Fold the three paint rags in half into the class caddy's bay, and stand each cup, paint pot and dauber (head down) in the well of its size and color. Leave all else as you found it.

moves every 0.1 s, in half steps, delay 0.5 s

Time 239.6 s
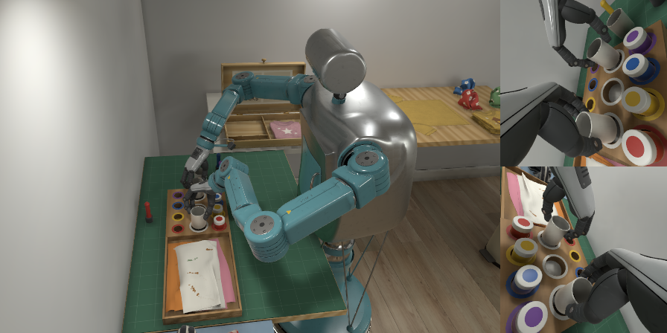C536 R460711515500600500434500425042t516518624i522575625m504575625e500654602 L466712478483595474583500445042t515483625i521426625m504427626e516662407

R500506500e497496499 L500506500
R498508501 L500508500
R498510501 L500510500
R500510500 L500510500
R502510499 L500510500
R500510500 L500510500
R500512500 L500512500
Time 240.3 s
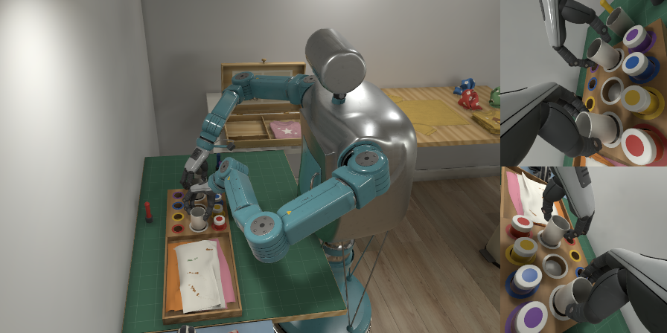C536 R460712515500600500434500425042t516518624i522575625m504575625e500654602 L465712478483595474583500445042t515483625i521426625m504426626e516663406

R498498501 L500498500
R498496501t499509499i499496500m501499501
hold
Lt502491499m499503499
hold
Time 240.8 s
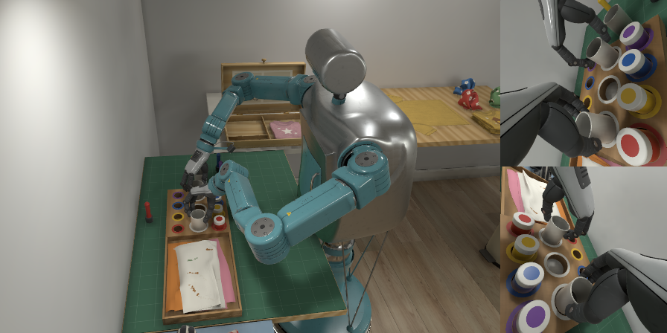C536 R460714515500600500434500425042t516517624i522574625m504574625e500655601 L466715478483595474583500445042t515483625i521426625m504426626e516664407

hold
R498500501
R497500503498500496500 L499500503
R497502503498500495500 L499502503
R496504502498500495500 L499504503
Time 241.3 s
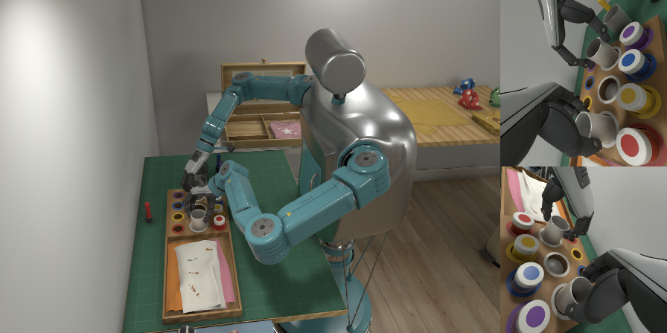C536 R460714515500600500434500425042t516518624i521575625m505574626e500655601 L466715478483595474583500445042t515483625i521426625m504426626e516664407

R496508502498500495500 L500506500t500491498
R496510502 L500508500
R500500500500500500500 L500498500
Lt499492499m501503499
R498498501
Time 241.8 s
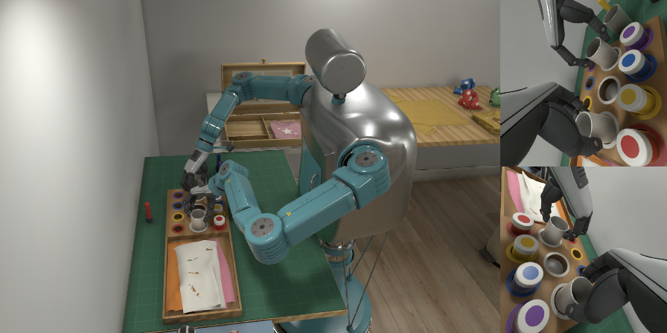C536 R460714515502600499434501425042t515518624i521575625m505574626e500655602 L465715478483595474583500445041t516483625i521426625m503427625e516664407

hold
hold
hold
R500500500501500497500 L499502498
R500498500500500496500
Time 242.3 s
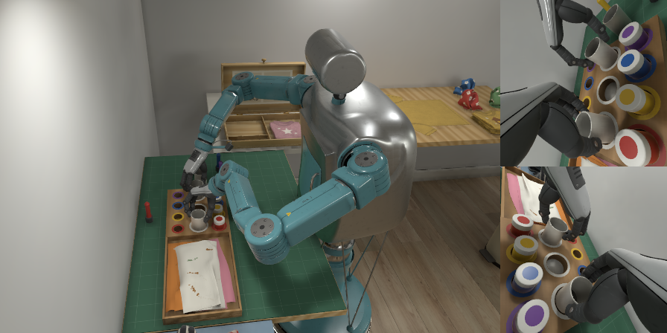C536 R459714515504600498434501425042t516518624i521575625m505574626e500655602 L465715478483595474583500445041t516483624i521426625m503427625e516664407

R499498498500500496500 L499502498
R502498499
L502502499
L502504499
L500506500
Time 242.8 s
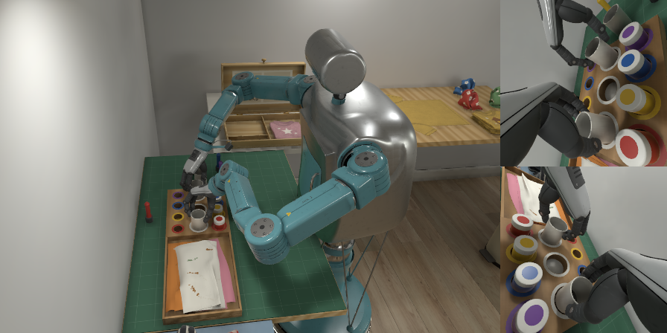C536 R459714516505600498434502425042t515518624i521575625m505574626e500655602 L465715478483595474583500445042t515483624i521426625m504427625e516664407

R500504500 L500506500500498500500
R500508500 L500504500
R502510499 L500504500
R500510500 L500504500
R500510500t502508499m499497499 L500504500
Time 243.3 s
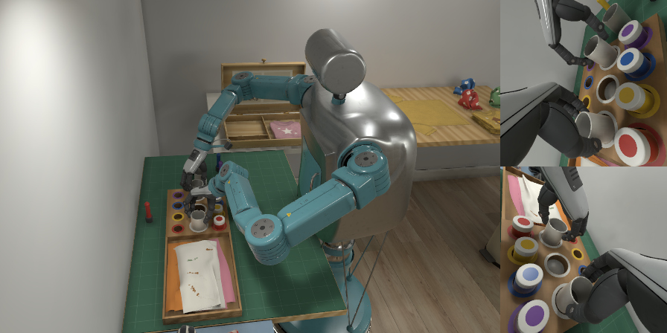C536 R460714515507600498434503425042t515518624i521575625m505574626e500654601 L466716478483595474583500445042t515483624i521426625m504427625e516665407

R500510500
R500510500 L500502500
R500508500 L500504500
hold
R500502500
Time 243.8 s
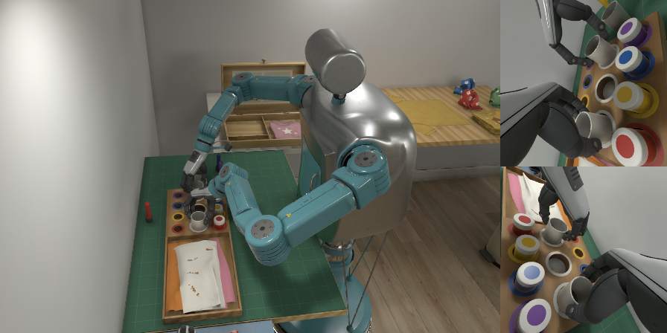C536 R460716515507600499434503425042t515518624i521575625m505574626e500655601 L466717478483595474584500445042t515483624i521426625m504427625e517666407

R500502500
L500502500
hold
Rt499508499
hold
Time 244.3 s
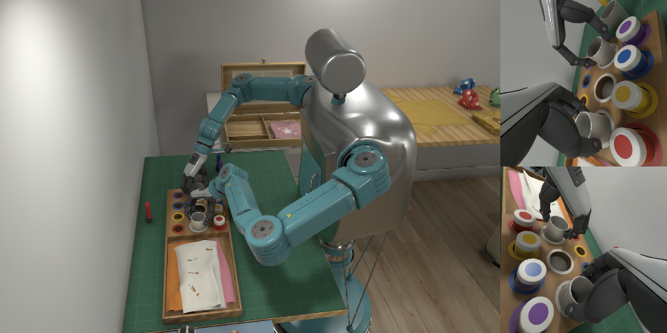C536 R460718515507600499434503425042t516518624i521575625m504574626e500656601 L466718478483595474584500445042t515483624i521426625m504427625e517666407

hold
Rt500505499i500497499m500499499 L500500500t501494500i500503500m500502500
Rt501501500i500499500m500499500 L500498500t500499500i500501500m500501500
Rt501499500i500501500m500501500 Lt500501500i500499500m500499500
R500498500t501498500i500501500m500501500 Lt500501500i500499500m500499500
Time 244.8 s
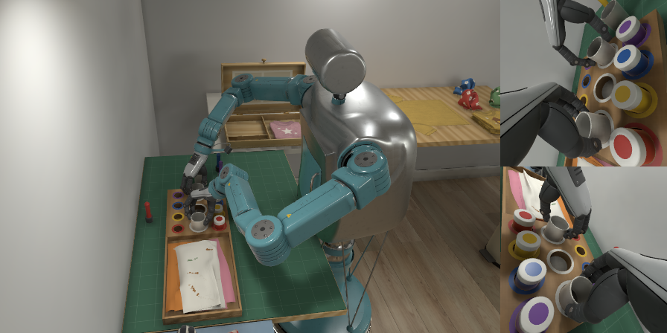C536 R460718515507600499434503425042t516518624i521575625m504574626e500656601 L466718478483595474584500445041t515483624i521426625m504427625e517666407

Rt500498500i500502500m500502500 Lt500502500i500498500m500498500
Rt500497500i500503500m500503500 Lt500503500i500497500m500497500
Rt500494500i500507500m500508500 Lt500506500i500493500m500491500
Rm500508500 Lt500504500i500493500
Rt499496500
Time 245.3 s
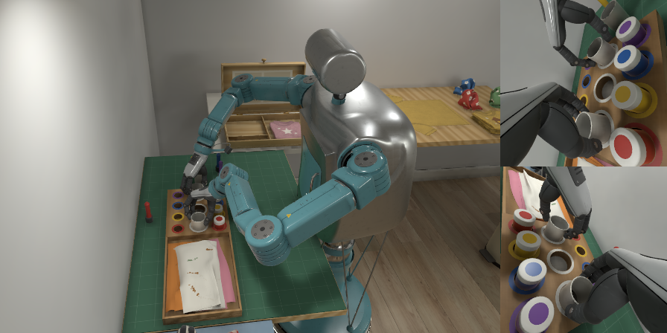C536 R460718515507600499434503425044t516516624i521576625m504575626e500656601 L466718478483595474584500445044t515485624i521425625m504426625e517666407

hold
R500498500 L500498500
R500492500 L500492500
R500482500 L500482500
R500474500 L500474500
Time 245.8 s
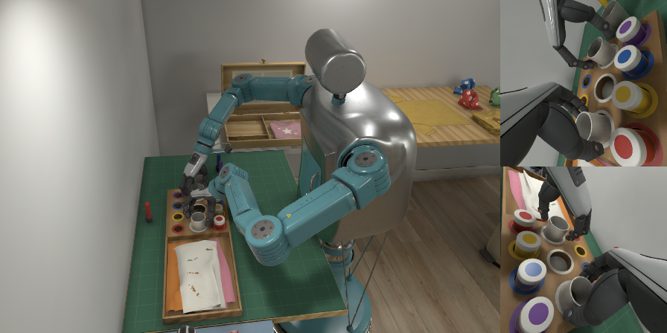C536 R460718515507600499434503425057t516511624i521583625m504583626e500656601 L466718478483595474584500445057t515489624i521418625m504418626e517666407

R500470500 L500470500
R500470500 L500468500
R499474498 L500474500
R499486498 L500486500
R500496500
L500500500
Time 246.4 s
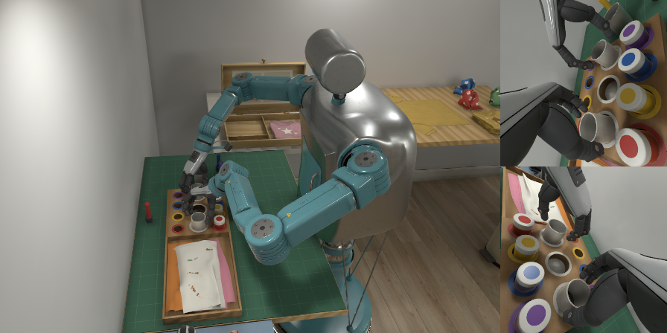C536 R460714515507600498434503425059t515510624i521583625m504584626e500655601 L466714478483595474584500445058t515490624i521417625m504417625e516664407

hold
Rt500499500i500502500m501501500 Lt501496500i500502500m500502500
R500492500 L500492500t501490500i500508500m500508500
R500484500i500501500 L500484500t500488500i500512500m500512500
R501478506500504500500 L495476502500502500500t500498500i500501500m500501500
R500480515501510502500 L486472504500504500500t500495499i500503499m500501499
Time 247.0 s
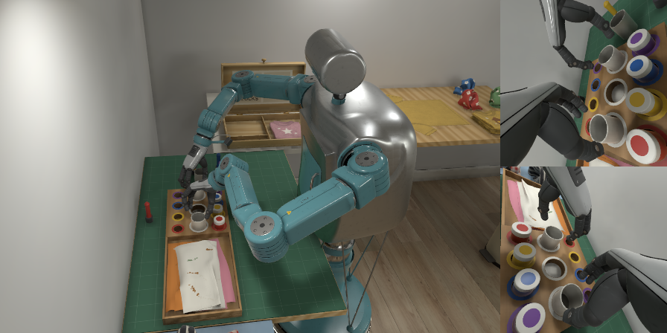C536 R460709515507600499434503425059t515510624i521583625m504584626e499653602 L465709478483595474584500445058t515490624i521417625m504417625e516662406

R500486524503518501500 L471476509500510500500t500498500i500504500m500504500
R500492530503522501500 L457486512498516501500i500505500m500505500e487478510
R499496533501524502500 L447494513499518503500t500498500i500504500m500505500
R499498533501524502500e516492521 L445496514499518503500t500498500i500501500m500501500
R499500533501524502500 L446496515500520500500t500494499i500503499m500502499
R499500533501524502500 L446496515501520502500t500501500i500499500m501500500
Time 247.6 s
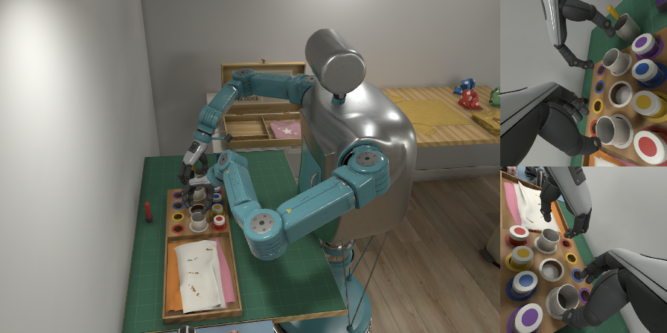C536 R460705517506600499432503427061t515509624i521585625m504585626e500651603 L464705478483595474583500444043t515481624i521424625m504423625e515660407

R500502535503526501500 L446500515499518503500t500497500i500502500m500502500
R501500532503526501500 L446500515499518503500t500502501i500499501m500500501
R499498533501524502500 L445498514499518503500t500498500i500501500m500501500
R499498533501524502500 L445498514501520502500t500501500i500499500
R501500532501524502500 L446498515500520500500t500501500
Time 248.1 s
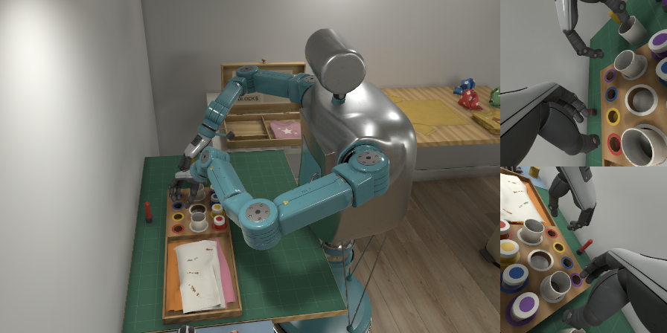C536 R460704525504600498418503443061t515509624i521585625m504585626e504650608 L451702482478595477573500432032t515476624i521430625m504429625e511656411

R501504532503524503500 L446500515498518501500
R499512533503524503500 L449510514499516503500
R499520533501524502500 L454524510499514503500
R500534524500516500500 L467536504498510501500
R501544513500508500500 L480542500
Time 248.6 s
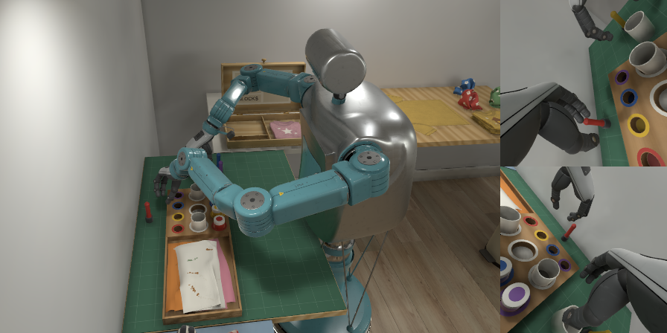C536 R460704534503600499407502463061t515509624i521585625m504585626e508650612 L436702486473594480560500420030t515475624i521430625m504430625e508654420

R502546504 L490542498
R500540500e498512495 L493536499
R499534498e495508494 L496530500
R500528500 L497526499
R502520499 L497518499
